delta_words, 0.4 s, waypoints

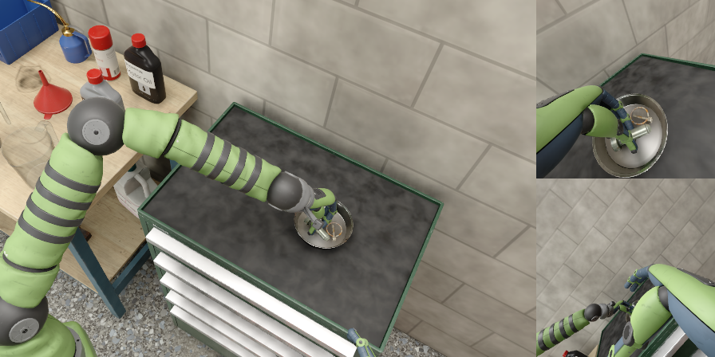R 136 775 185, -40 11 91, 91 -6 40, 118, tips 15 -28 141, 23 110 144, 6 110 144. L 194 1000 550, 7 99 -8, -75 0 -67, 17, tips 15 -23 147, 22 -55 144, 7 -54 145. Camera 1031, 6 82 57, 100 -7 0

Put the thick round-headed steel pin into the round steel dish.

R right 0 tipaway 0 L up 8 tipaway 0 open 9t500507500i500492499m500491499
